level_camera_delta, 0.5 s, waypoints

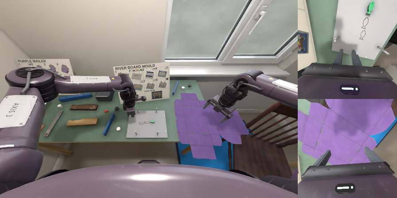R 405 555 309, 0 100 0, 53 0 -85, 110. L -114 611 343, 0 100 0, 17 0 -99, 27. Base. Head 0 52. Camera 688, 0 79 61, 100 0 0

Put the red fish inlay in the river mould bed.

R500500500500500500500 L319504545500473500500 B500500500
